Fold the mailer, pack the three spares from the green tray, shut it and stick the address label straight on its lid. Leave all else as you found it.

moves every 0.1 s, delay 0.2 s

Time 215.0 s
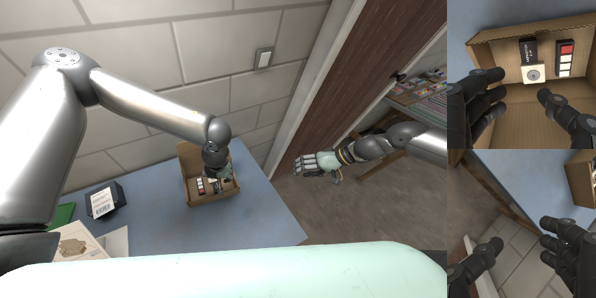C553 R584641326448585512417447519048t500466645i523532647m500532647r477533647e644556250 L496640321502597524400503496034t500527645i523474647m500475647r477476647e430536315 E497552

hold
hold
B500500501
B498497508
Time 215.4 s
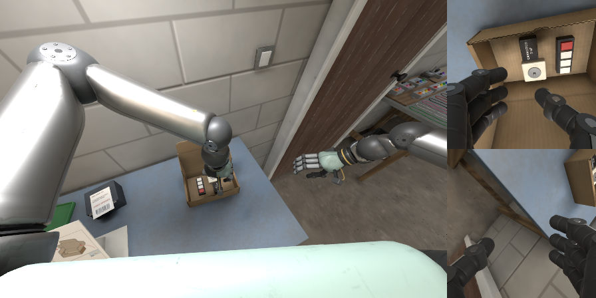C553 R584641326448585512417447519065t500458645i523541647m500541647r477541647e644556249 L497639321502597524400503496032t500525645i523476647m500476647r477476647e431535315 E497552

B495493520
B492489534
B490485547
B487481557
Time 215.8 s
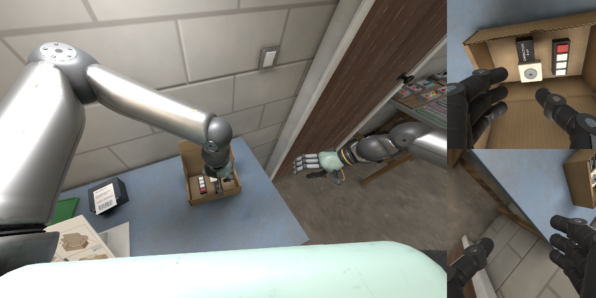C553 R584641326448585512417447519065t500458645i523541647m500541647r477541647e645556249 L497639321502597524400503496032t500526645i523476647m500476647r477476647e431535314 E497552

B486478564
B484475572
B484475574
L499500499 B484474576
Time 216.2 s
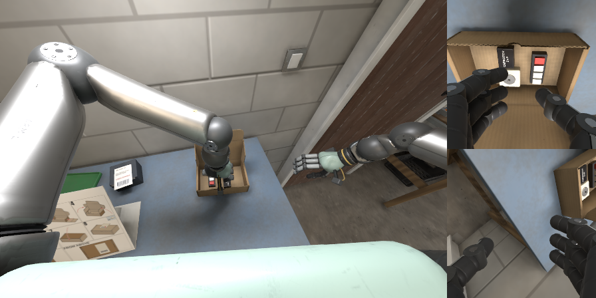C553 R584641326448585512417447519065t500458645i523541647m500541647r477541646e645556249 L497639321502597525400503496032t500526645i523476647m500476647r477476647e431535315 E497552

B485475575
B485477569
B486480562
B489483552
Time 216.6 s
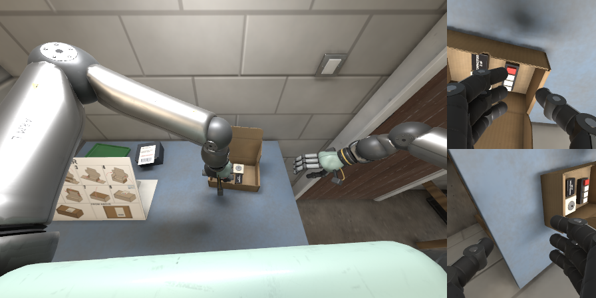C553 R584641326448585512417447519065t500458645i523541647m500541647r477541646e644556250 L497639321502597524400503496032t500526645i523476647m500476647r477476647e431535315 E497552

B491486542
B493490530
B496495516
hold
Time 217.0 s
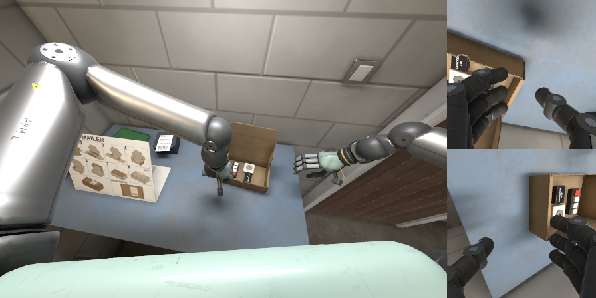C553 R584641326448585512417447519065t500458645i523541647m500541647r477541646e644556249 L496639321502597525400503496032t500526645i523476647m500476647r477476647e431535315 E497552

hold
hold
hold
hold
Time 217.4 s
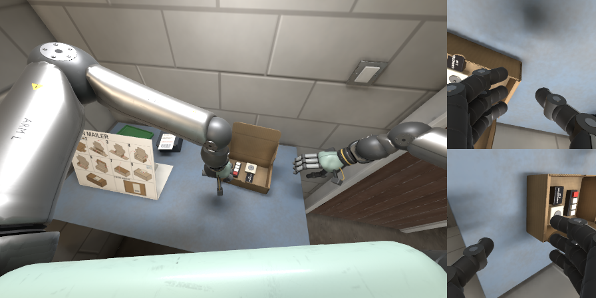C553 R584641326449585512417447519065t500458645i523541647m500541647r477541646e645556249 L496639321502597524400503496032t500526645i523476647m500476647r477476647e431535315 E497552

L505494501504507501500
L510489503507514502500
L512487504508516502500
L512488503508516502500
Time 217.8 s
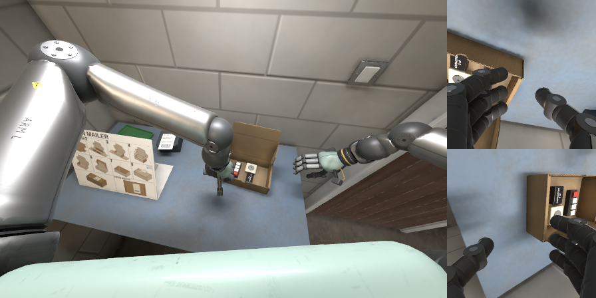C553 R584641326448585512417447519065t500458645i523541647m500541647r477541646e645556249 L499637322503596529400502506032t500526645i523476647m500476647r477476647e433533315 E497552

L512488504509517502500
L512488504508517502500
L512488504508516502500
L512488504508516502500e507490497
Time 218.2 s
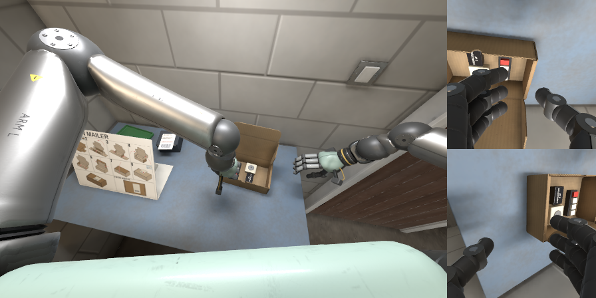C553 R584641326448585512417447519065t500458645i523541647m500541647r477541646e644556249 L505631325510591540406495533032t500526645i523476647m500476647r477476647e437530314 E497552

L512488504509517502500
L511488504508516502500
L512487504508516501500
L512487505508516501500
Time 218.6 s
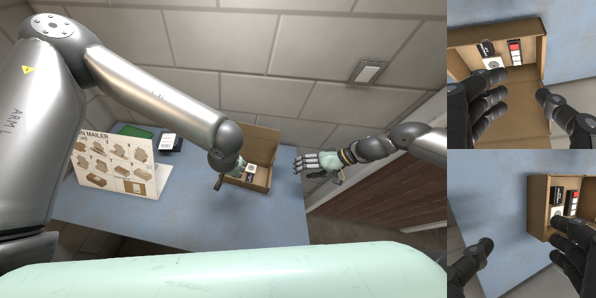C553 R584641326448585512417447519065t500458645i523541647m500541647r477541646e644556249 L511626327517586548416487553032t500526645i523476647m500476647r477476647e439526313 E497552

L512488504509517502500
L511488504509517502500
L512488504508517502500e494495498
L512488504508516502500e493495498
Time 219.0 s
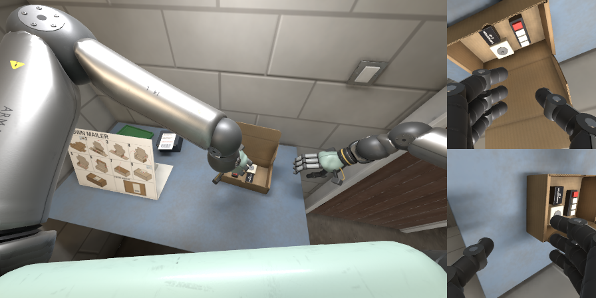C553 R584641326448585512417447519065t500458645i523541647m500541647r477541646e644556249 L516622329526581553430478568032t500526645i523476647m500476647r477476647e437524312 E497552

L512488504508516502500e492498499
R499500501500500501500t500498500i500502500m500502500r500502500 L512487505508516502500e489499499
R498503514502500506500t500495500i500505500m500505500r500505500 L511487505508516501500e486500499
R497507529503500512500t500492500i500508500m500508500r500508500 L511488505509517501500e485501499
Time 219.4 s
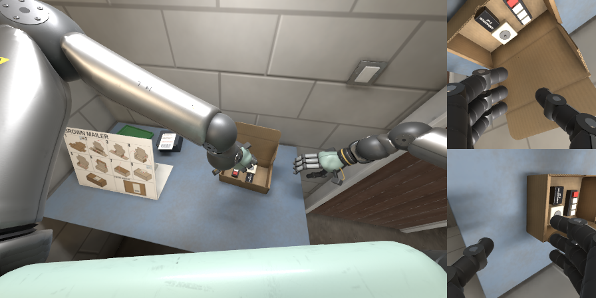C553 R584641326448585512418447519065t500458645i523541647m500541647r477541647e644556250 L522617331537575555449467580032t500526645i523476647m500476647r477476647e434522311 E497552

R496510539504500516500 L512488505508517502500e487501499
R496511542504500517500 L512489505508517502500e487501499
R494511542503500518500 L512488504508517502500
R489511539500500519500 L511488504508517502500
